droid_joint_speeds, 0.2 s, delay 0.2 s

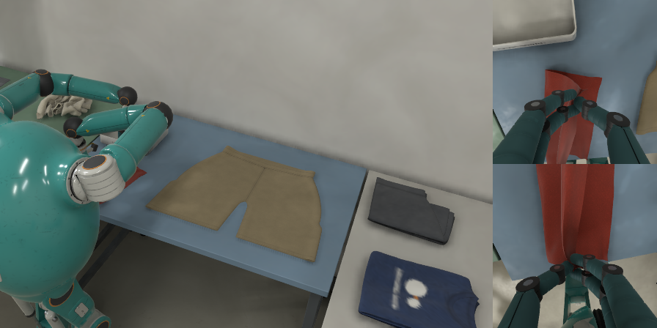R joints 104 15 -92 111 -94 71 26, 250 90 875, 1 0 -100, 2 -100 0, 0, tips 0 -11 145, 12 1 145, -12 -1 145. L joints 85 40 -72 89 -96 86 -23, 484 75 893, -1 0 -100, 1 -100 0, 0, tips 0 7 145, 12 -6 147, -12 2 144. Torso joints 479. Base. Camera -746 -1059 2093, 71 36 -60, 51 -85 9

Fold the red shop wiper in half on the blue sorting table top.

[-0.04, 0.05, -0.06, 0.07, -0.07, -0.03, 0.04, 1.00, 0.000, 0.000, 0.000, 0.000, 0.000, 0.000, 0.000, 0.000, 0.000, -0.03, -0.12, -0.04, -0.09, -0.06, -0.05, 0.03, 1.00, 0.000, 0.000, 0.000, 0.000, 0.000, 0.000, 0.000, 0.000, 0.000, 0.000, 0.000, 0.000, 0.00]
